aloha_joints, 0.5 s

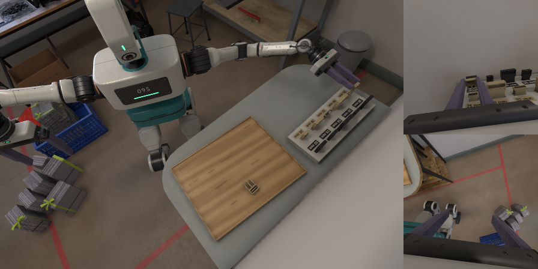R joints 154 66 -115 106 -56 116 -138, 330 -350 232, 0 0 -100, 0 -100 0, 128. L joints 131 136 -100 80 -70 38 -52, 267 844 101, 87 45 -18, 46 -89 -1, 32. Torso joints 171. Base. Camera 746 157 833, -50 2 -87, 23 97 -11
[2.280, 2.368, -1.741, 1.402, -1.220, 0.660, -0.902, 0.25, 2.681, 1.145, -2.008, 1.842, -0.977, 2.018, -2.406, 1.00, 0.171, 0.000, 0.000, 0.000]

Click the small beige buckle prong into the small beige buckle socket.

[2.298, 2.378, -1.758, 1.394, -1.211, 0.660, -0.931, 0.00, 2.681, 1.145, -2.008, 1.842, -0.977, 2.017, -2.406, 1.00, 0.171, 0.000, 0.000, 0.000]
